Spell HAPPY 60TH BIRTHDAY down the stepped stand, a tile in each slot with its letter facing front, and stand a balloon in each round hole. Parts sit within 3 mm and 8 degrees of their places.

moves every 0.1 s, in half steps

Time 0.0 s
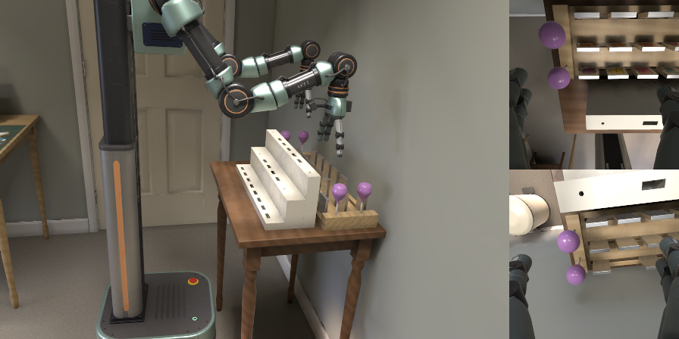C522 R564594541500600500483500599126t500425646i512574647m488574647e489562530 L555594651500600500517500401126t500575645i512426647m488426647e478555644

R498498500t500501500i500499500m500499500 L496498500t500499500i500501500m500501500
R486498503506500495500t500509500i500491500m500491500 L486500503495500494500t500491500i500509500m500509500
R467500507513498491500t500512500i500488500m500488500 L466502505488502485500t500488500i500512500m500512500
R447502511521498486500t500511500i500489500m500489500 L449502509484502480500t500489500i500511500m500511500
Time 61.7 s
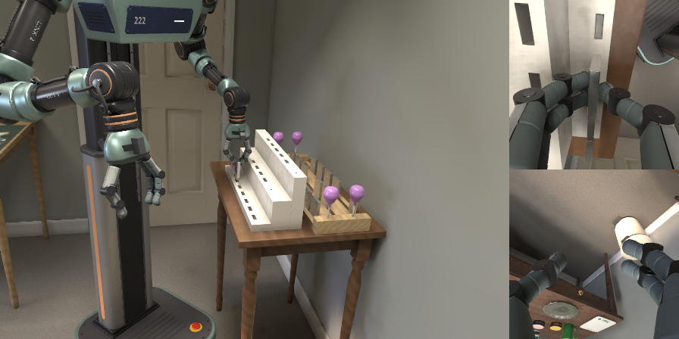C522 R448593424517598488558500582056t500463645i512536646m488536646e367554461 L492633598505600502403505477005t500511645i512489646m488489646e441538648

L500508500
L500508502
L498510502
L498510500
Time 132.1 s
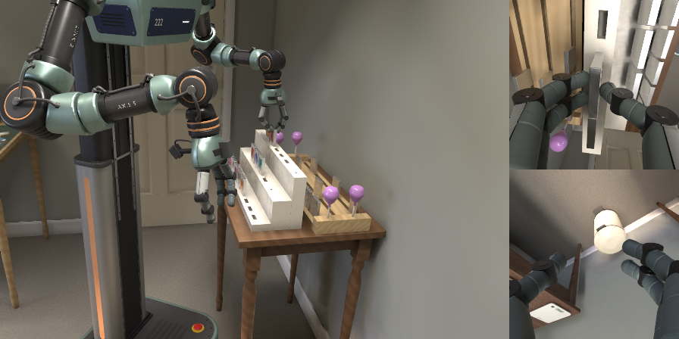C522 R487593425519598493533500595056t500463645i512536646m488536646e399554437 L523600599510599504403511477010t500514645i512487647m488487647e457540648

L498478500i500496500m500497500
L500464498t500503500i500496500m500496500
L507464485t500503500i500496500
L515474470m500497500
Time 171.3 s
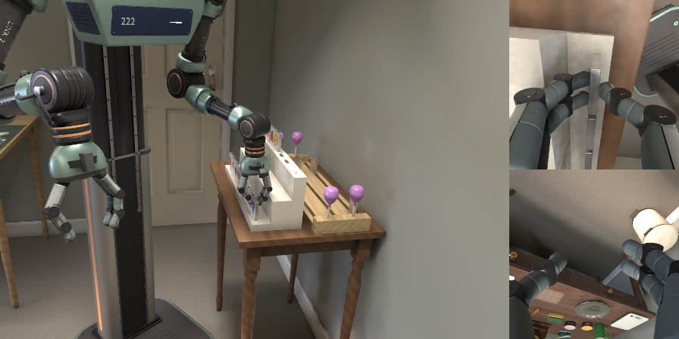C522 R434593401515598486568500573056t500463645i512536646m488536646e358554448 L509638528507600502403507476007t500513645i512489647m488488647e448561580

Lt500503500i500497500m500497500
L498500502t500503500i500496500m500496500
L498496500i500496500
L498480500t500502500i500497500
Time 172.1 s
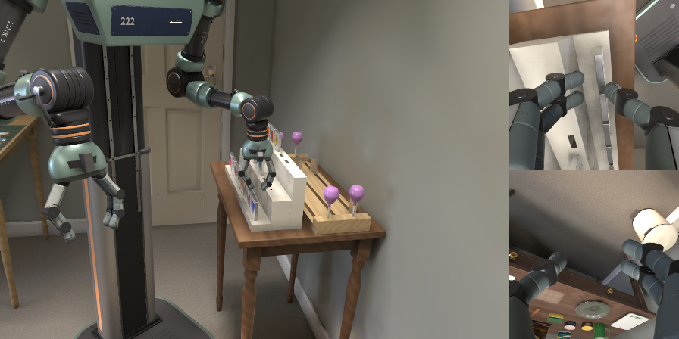C522 R434594401515598486568500573056t500463645i512536646m488536646e358554448 L511623529506600501400506503020t500519645i512482647m488482647e447561581

L560426514505586506500
L574438517505592506500
L584448520505594506500
L588460519502592504500
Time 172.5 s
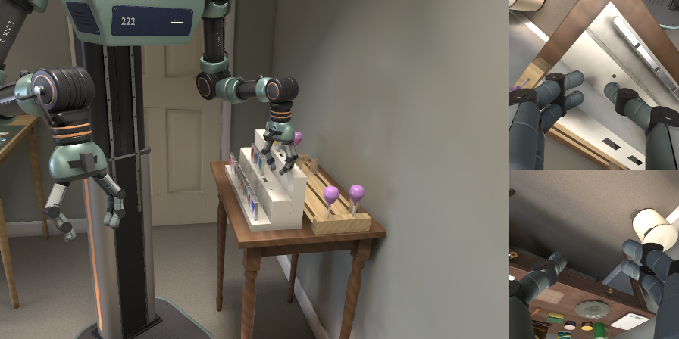C522 R434593401515598486568500573056t500463645i512536646m488536646e358554448 L527611532504600501424502565020t500519645i512482647m488482647e470562590

L593468521502594504500
L595484521502596504500
L592502519500592504500
L590520519500592504500
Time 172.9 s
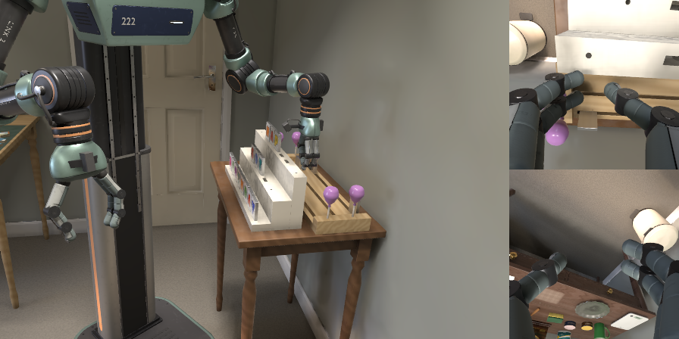C522 R434593401515598486568500573056t500463645i512536646m488536646e358553448 L545608535502600501476500597020t500519645i512482647m488482647e494555596

L586532519500590502500
L582538518498588502500
L580538516498586502500
L578540516498588500500
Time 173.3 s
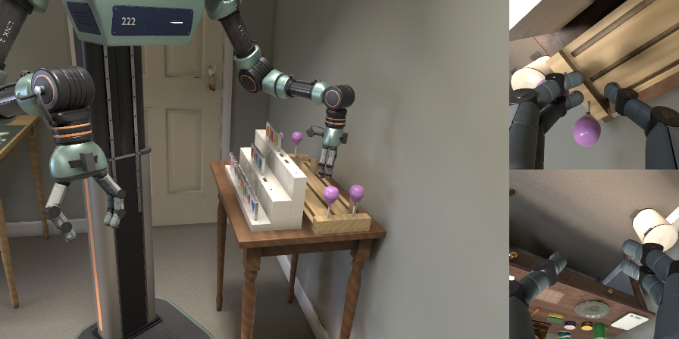C522 R434593401515598486568500573056t500463645i512536646m488536646e358553448 L566618539498600500549501587020t500519645i512482647m488482647e505553591

L578540516498588500500
L576538516498584500500
L576538516498584500500
L570534515498576500500
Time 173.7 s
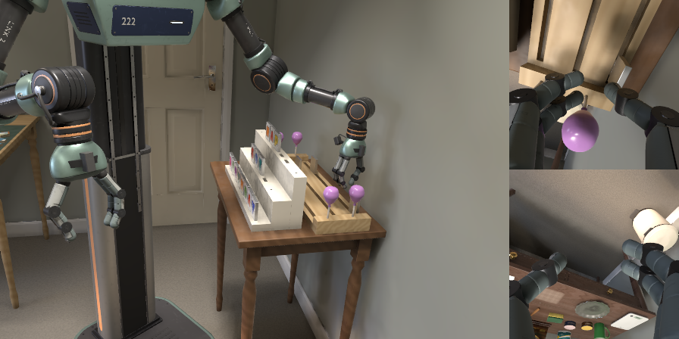C522 R434593401515598486568500573056t500463645i512536646m488536646e358553448 L583626543496600499590504543020t500519645i512482647m488482647e514551580

L560528512498556498500
L541520510500534498500
L517510504
L504500502500504498500
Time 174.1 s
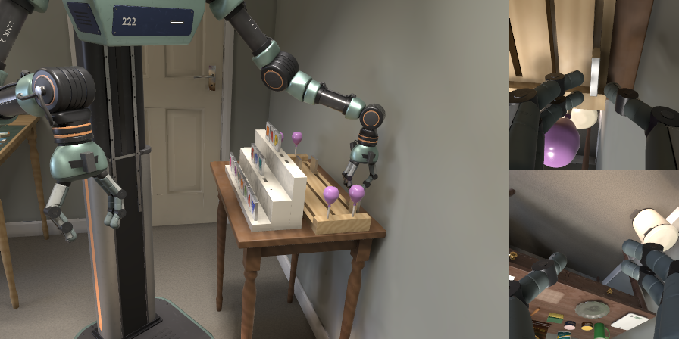C522 R435593401515598486568500573056t500463645i512536646m488536646e358553448 L591630544496600499597504523020t500519645i512482647m488482647e522546571

hold
hold
hold
hold
L496498498
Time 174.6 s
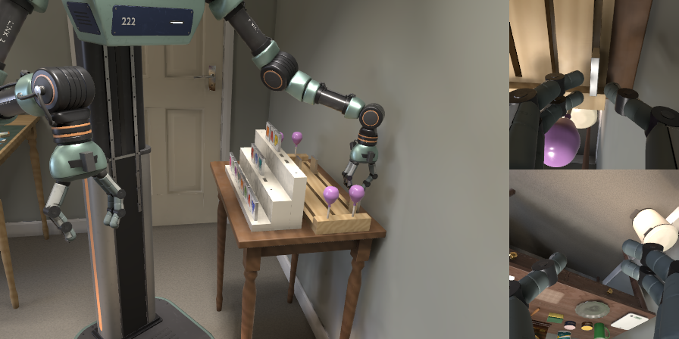C522 R434593401515598486568500573056t500463645i512536646m488536646e358553448 L591630544497600499597503523020t500519645i512482647m488482647e522547572

L496498498
hold
hold
L498518502
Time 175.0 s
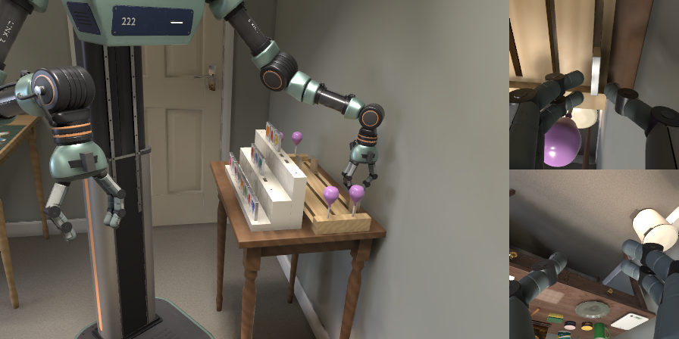C522 R434593401515598486568500573056t500463645i512536646m488536646e358553448 L591630544497600499597503523020t500519645i512482647m488482647e522547572

L498536504500498500500t500496500i500505500m500505500
L498538502t500495500i500506500
L498530500t500495500m500505500
L498516500t500495500i500506500m500506500
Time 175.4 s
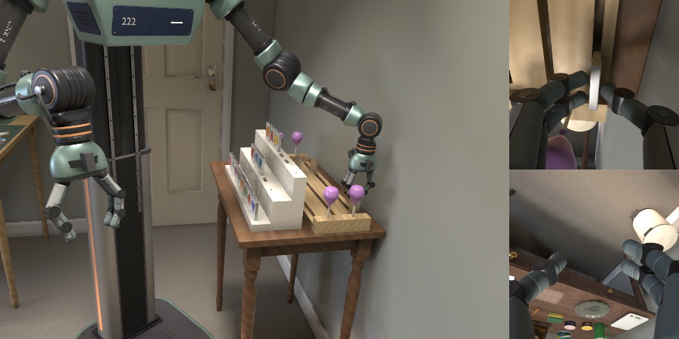C522 R435593401515598486568500573056t500463645i512536646m488536646e358553448 L591638544496600499597504524011t500515645i512486647m488486647e524545566

Lt500495500i500506500m500506500
Lt500498500i500506500m500506500
Lt500497499i500502499m500502499
Lt500493496i500505497m500505497
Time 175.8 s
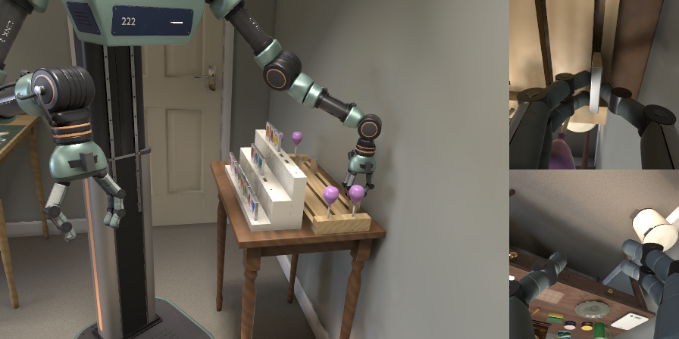C522 R434593401515598486568500573056t500463645i512536646m488536646e358553448 L591639544497600499597503524007t500514646i512490648m488489648e524545566

L500496500t500488494i500507496m500507496
L500478500i500508496m500508496
L498454500500494500500
L496428502500464500500i500508497
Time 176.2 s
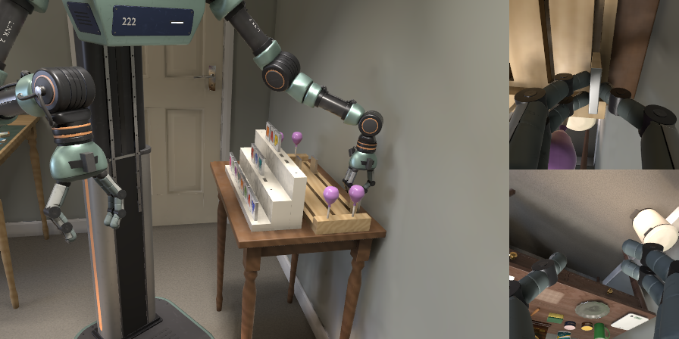C522 R435594401515598486568500573056t500463645i512536646m488536646e358553448 L591634544497600499597503525005t500512645i512490647m488489646e522546569

L494408503500434500500
L482404504500418500500
L468410503498414502500
L448424505498414502500
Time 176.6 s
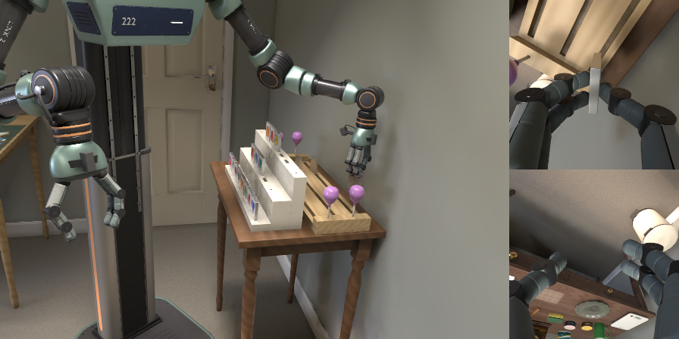C522 R434593401515598486568500573056t500463645i512536646m488536646e358553448 L587615545498600498569503572005t500512645i512490647m488489646e519547583

L434438507498416502500
L424450508498420502500
L422460506498422502500
L418464506498420502500
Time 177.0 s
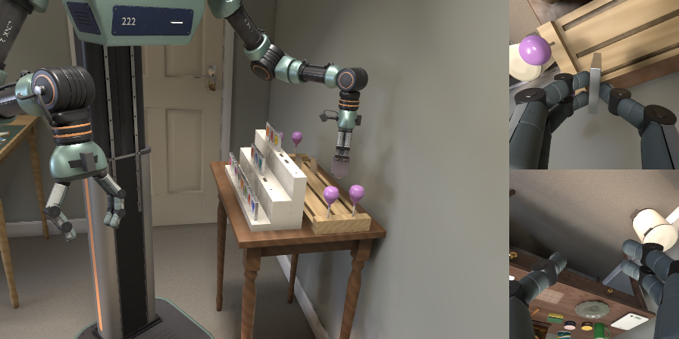C522 R434593401515598486568500573056t500463645i512536646m488536646e358553448 L574604546500600496523504597005t500512645i512490647m488489646e513543601

L422466506498424502500
L426466505498426500500
L422468506498426500500
L422474506498428502500
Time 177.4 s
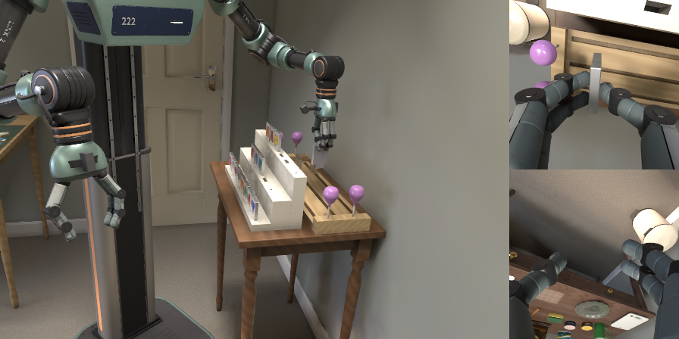C522 R434593401515598486568500573056t500463645i512536646m488536646e358553448 L556597547503600496460505592005t500512645i512490647m488489646e511532616

L420478506498426502500
L418484506500424500500
L414492507500420500500
L411500511498418500500
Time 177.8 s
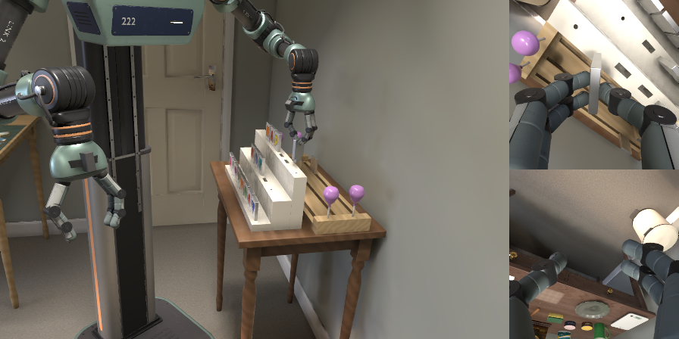C522 R434593401515598486568500573056t500463645i512536646m488536646e358554448 L538594548505600498417505556005t500512645i512490647m488489646e510522624

L412508521498416500500
L415518531500414500500
L428534540500416500500
L444550544500426500500
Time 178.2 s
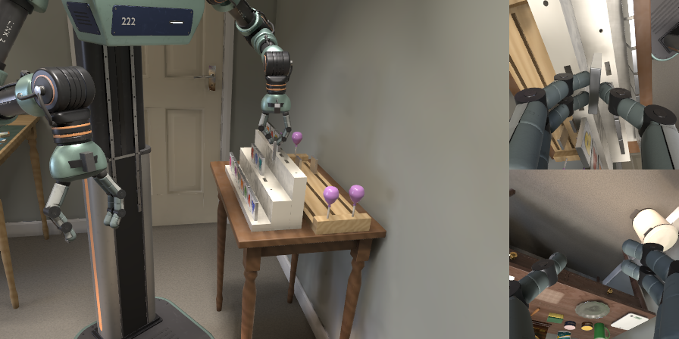C522 R434593401515598486568500573056t500463645i512536646m488536646e358554448 L520598554506600501400506497005t500512645i512490647m488489646e502521629

L470560537500456502500
L488558525
L497544514
L499530506
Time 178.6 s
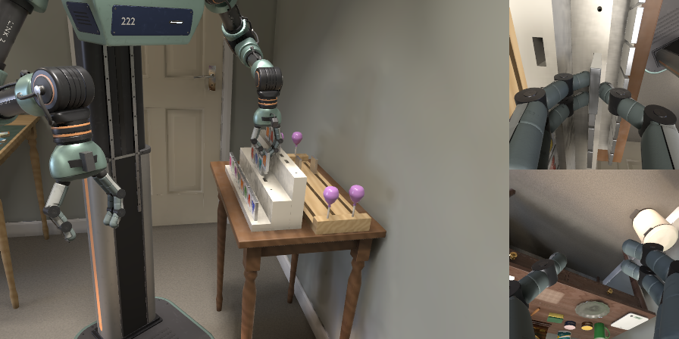C522 R434593402515598486568500573056t500463645i512536646m488536646e358554448 L516609560505600502403505477005t500512645i512490647m488489646e488529630

L500514502
hold
L498498500500500498500
L498498500
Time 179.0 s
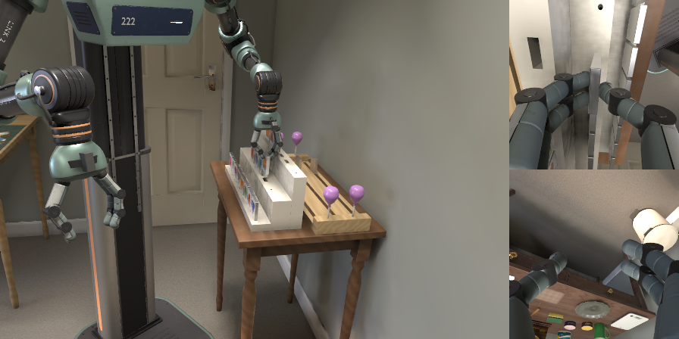C522 R434593401515598486568500573056t500463645i512536646m488536646e358554448 L517612560505600502403506478005t500512645i512490647m488489646e485531630

hold
L500500500
L500508500498498500500
L500514498
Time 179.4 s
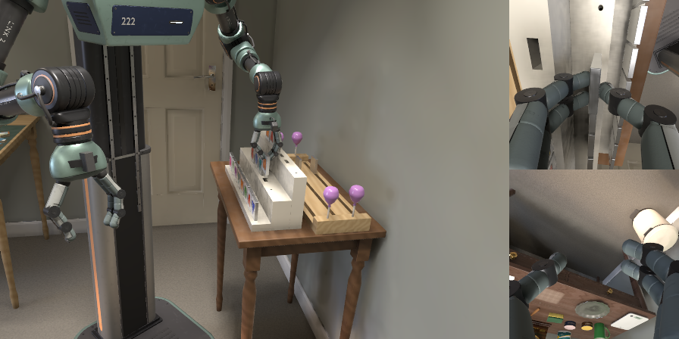C522 R434593401515598486568500573056t500463645i512536646m488536646e358554448 L517612560506600502403506478005t500512645i512490647m488489646e484531629

L500514498
L500510500
L498508500
L498508502
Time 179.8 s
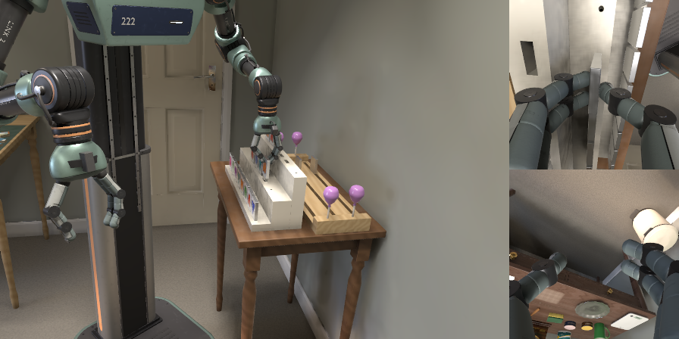C522 R434593401515598486568500573056t500463645i512536646m488536646e358554448 L517615560506600501403506477005t500512645i512490647m488489646e480534628

L498510502
L498508500
L500504500
hold
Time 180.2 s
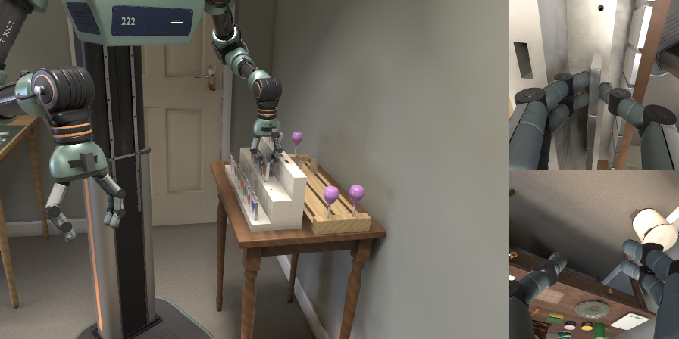C522 R434593401515598486568500573056t500463645i512536646m488536646e358554448 L517618560506600501403506477005t500512645i512490647m488489646e478536627

hold
Lt500491496m500508497
L498504500t500495499i500504499m500504499
L498508500t500501500i500499500m500499500
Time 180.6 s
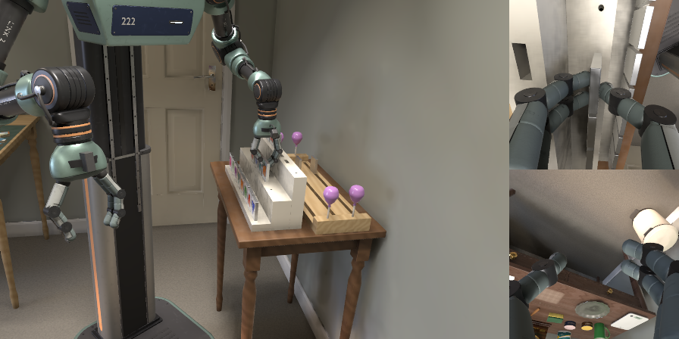C522 R434593401515598486568500573056t500463645i512536646m488536646e358554448 L517618560505600501403506477006t500512645i512489647m488489647e478537626

L498506500t500502500i500498500m500498500
Lt500503500i500497500m500497500
L498500500t500503500i500497500m500497500
L498496500i500496500m500497500
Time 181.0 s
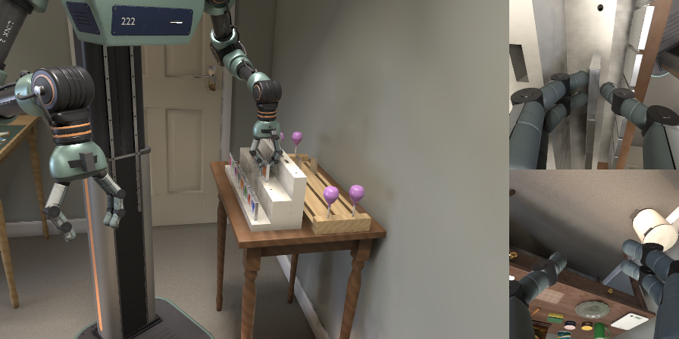C522 R434593401515598486568500573056t500463645i512536646m488536646e358554448 L517619559505600501403506477012t500516645i512486647m488486647e477538626

L498478502
L500460502500504500500t500503500i500496500m500496500
L512454499500528502500
L524456496500558504500
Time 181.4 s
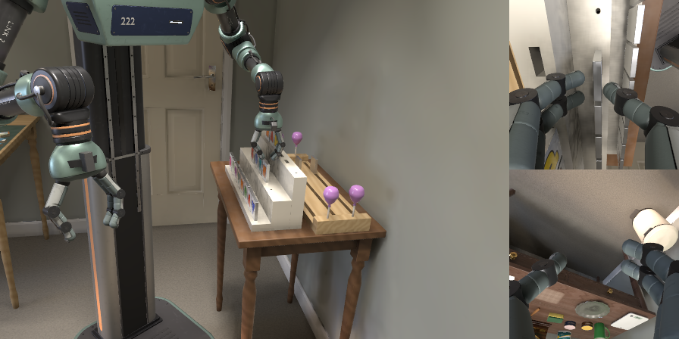C522 R434593401515598486568500573056t500463645i512536646m488536646e358554448 L518611559505600500400505492019t500518645i512482647m488482647e486531629

L535466492501582506500
L543478492501592506500
L547484491501600506500
L545490489500598504500
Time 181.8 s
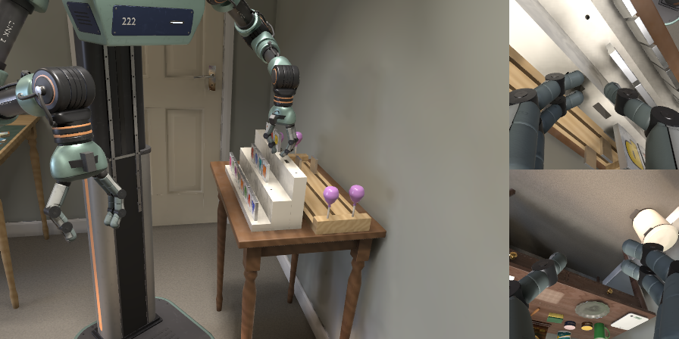C522 R435593401515598486568500573056t500463645i512536646m488536646e358554448 L528607557500600499419501558020t500519645i512482647m488482647e502522629

L545494489498596504500
L541498492496592504500
L540504494496590502500
L541508492494592503500
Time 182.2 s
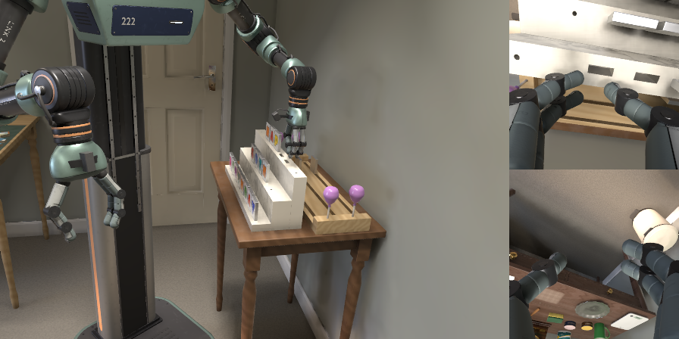C522 R434593401515598486568500573056t500463645i512536646m488536646e358554448 L537607555496600498474501597020t500519645i512482647m488482647e505526625

L539512492494590503500
L539514492494592503500
L539516492492592503500
L537518492492592501500
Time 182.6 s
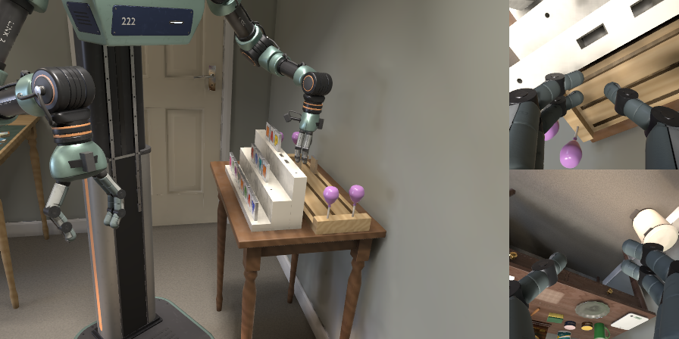C522 R434593401515598486568500573056t500463645i512536646m488536646e358554448 L545610553492600497533506594020t500519645i512482647m488482647e504535618

L535520492490590501500
L537520492490592501500
L538520494490588499500
L535520492490572499500
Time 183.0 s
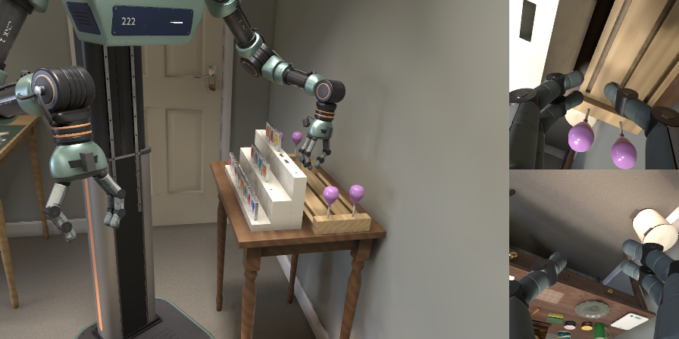C522 R434593401515598486568500573056t500463645i512536646m488536646e358553448 L555615551488599495588513547020t500519645i512482647m488482647e505543609

L533518493492552501500
L520510496496528500500
hold
hold
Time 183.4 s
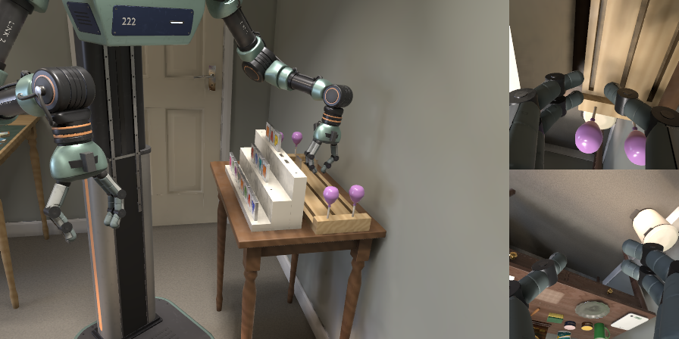C522 R435593401515598486568500573056t500463645i512536646m488536646e358553448 L559618550486599495594515530020t500519645i512482647m488482647e506546604

hold
hold
hold
B495503499
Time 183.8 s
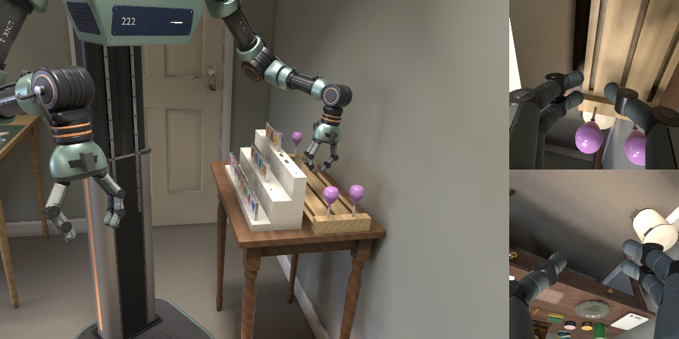C522 R434593401515598486568500573056t500463645i512536646m488536646e358553448 L558618550487599495594514530020t500519645i512482647m488482647e506546604

B487508498
B478514497
B469519496
B461524494
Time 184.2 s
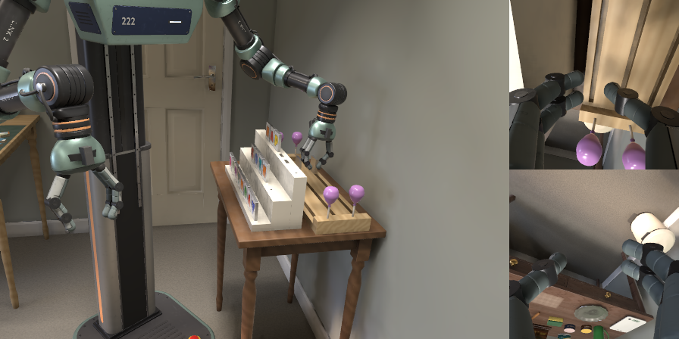C522 R430594413515598486569500573056t500463645i512536646m488536646e354553458 L555618560486599496595514529020t500519645i512482647m488482647e504545613

B455528493
B450531493
L502500500 B447534492
B444536491
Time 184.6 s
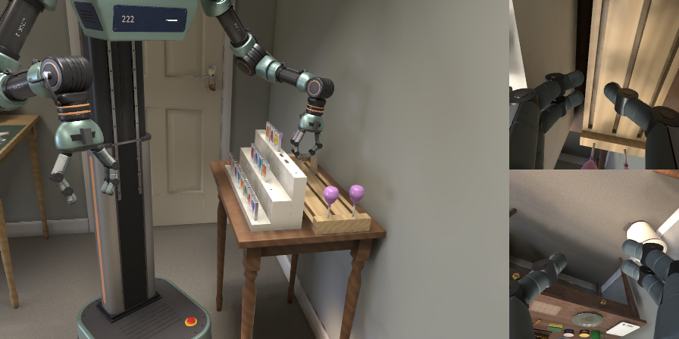C522 R420594438515598485570500571056t500463645i512536646m488536646e346553484 L549617583487599496595514527020t500519645i512482647m488482647e500546635

B444535492
B443535492
B446534492
B450531492
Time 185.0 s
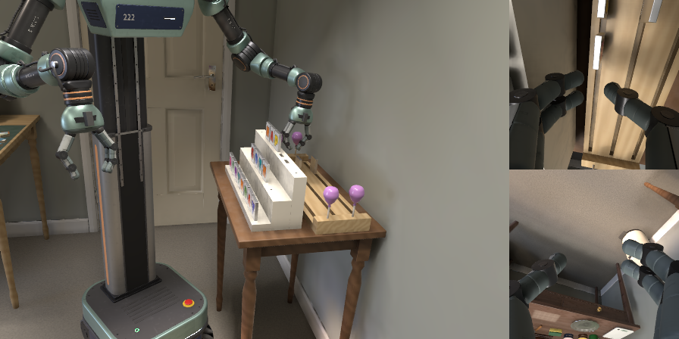C522 R410593466514598485572500569056t500463645i512536646m488536646e338553513 L543618608486599496596514525020t500519645i512482647m488482647e495546660

B454529493
B462524495
B467520496
B476514496
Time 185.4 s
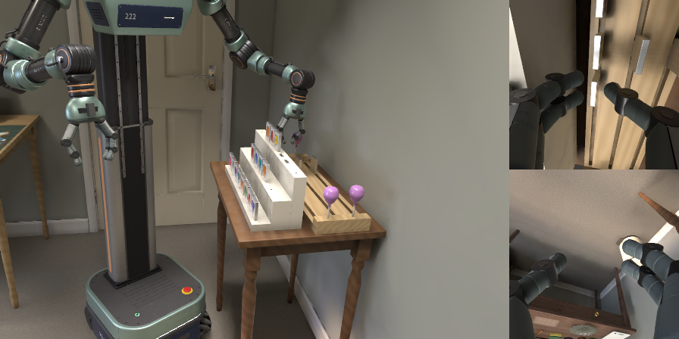C522 R405593485514598484573500568056t500463645i512536646m488536646e333554535 L540618624486599496596514523020t500519645i512482647m488482647e492546679

B486509497
hold
hold
hold
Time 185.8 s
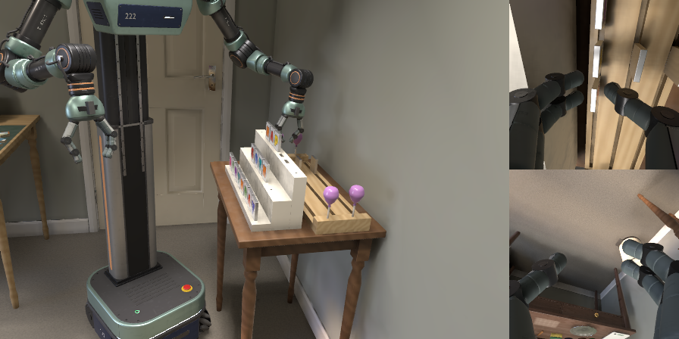C522 R404593487514598485573500568056t500463645i512536646m488536646e331553540 L539618626486599496596514523020t500519645i512482647m488482647e491546683

hold
hold
hold
hold
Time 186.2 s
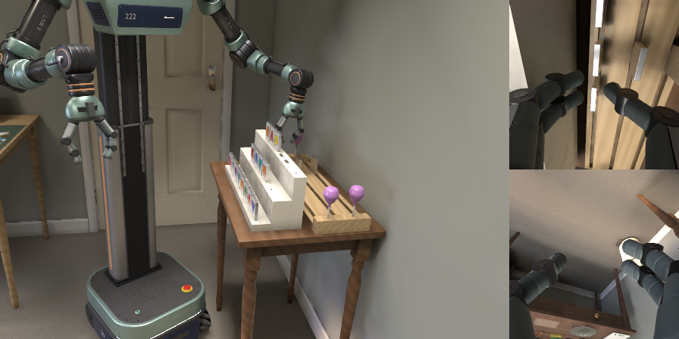C522 R404593487514598485573500568056t500463645i512536646m488536646e331553540 L539618625486599496596514523020t500519645i512482647m488482647e491546683

hold
hold
hold
L494516503
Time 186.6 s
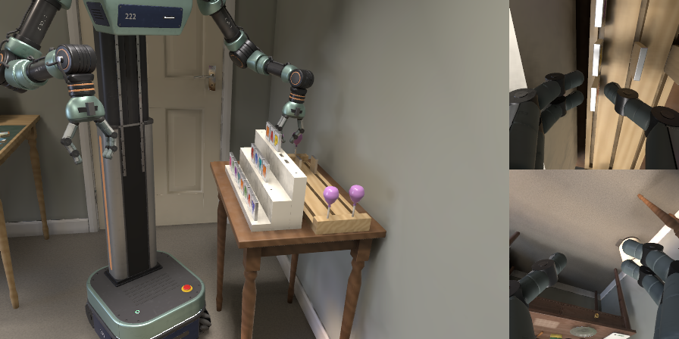C522 R404594487514598485573500568056t500463645i512536646m488536646e331554540 L539618625486599496596514523020t500519645i512482647m488482647e491546683

L490538505
L488560505
L490572505
L492564503502500498500
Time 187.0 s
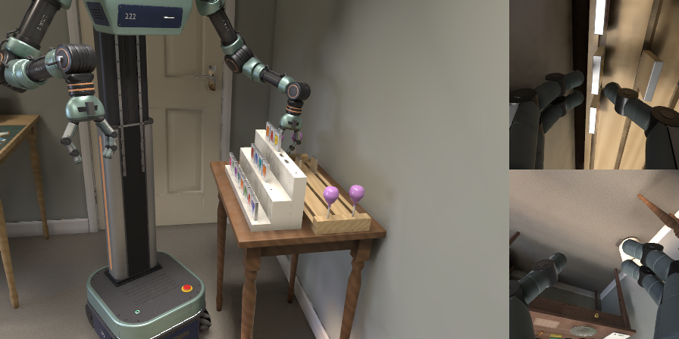C522 R404593487514598485573500568056t500463645i512536646m488536646e331553540 L537632627486599496596515523020t500519645i512482647m488482647e487551678

L494548501t500496500i500505500m500505500
L496534500t500495500i500506500
L496524502t500495500i500506500m500506500
L498512502t500495500i500506500m500506500
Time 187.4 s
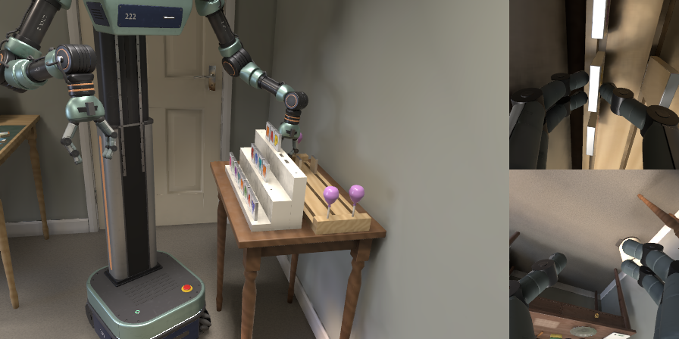C522 R404593487514598485573500568056t500463645i512536646m488536646e331553540 L537639626487599497596514523011t500515645i512486647m488486647e485554674

Lt500495500i500506500m500506500
Lt500501500i500506500m500506500
Lt500497498i500503498m500503498
Lt500492496i500505497m500505497
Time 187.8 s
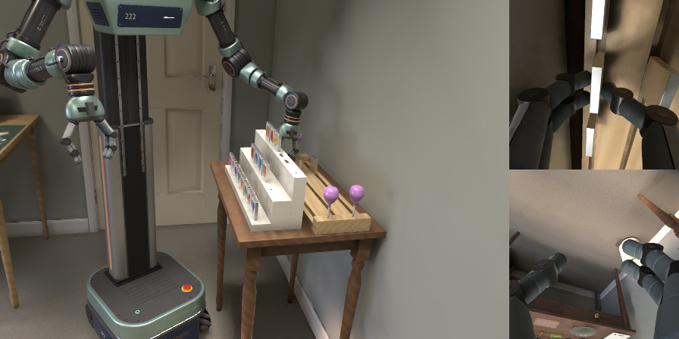C522 R404593487514598485573500568056t500463645i512536646m488536646e331553540 L537639626487599497596514523007t500514646i512490647m488490647e485554673

L498496502t500487494i500506496m500506496
L498478502t500488495i500507497
L498454502500496500500m500507497
L498432502500466500500t500490496i500508497
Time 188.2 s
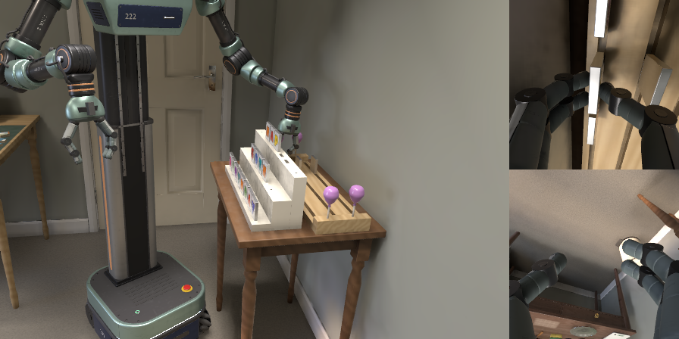C522 R404593487514598485573500568056t500463645i512536646m488536646e331553540 L537633626487599496595513527005t500512645i512490647m488490646e485552676

L498416504500432500500
L496410504498416500500
L496412504498414500500
L498416500500414500500
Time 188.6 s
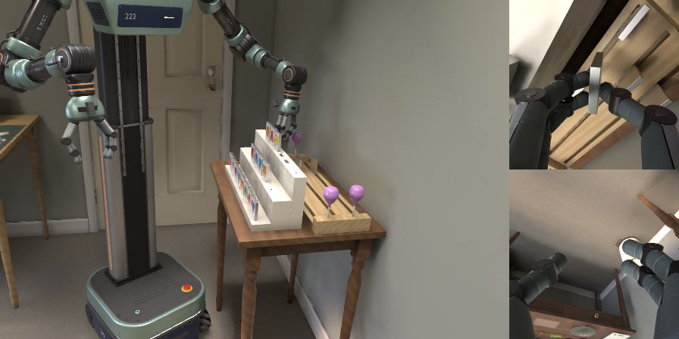C522 R404593487514598485573500568056t500463645i512536646m488536646e331553540 L537614627493599490563513577005t500512645i512490647m488490646e491540692

L497420494500418502500
L498422482498416502500
L500430460498412500500
L500442440500410500500
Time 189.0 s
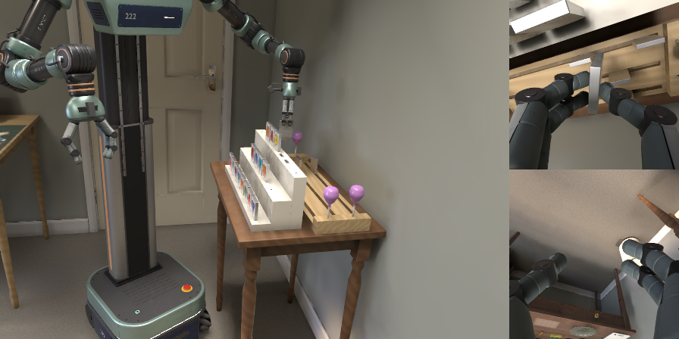C522 R404593487514598485573500568056t500463645i512536646m488536646e331554540 L537598621500599487505513599005t500512645i512490647m488490646e498527698

L500462426500410500500
L503474413500406500500
L503482407500404500500
L502484405500402500500
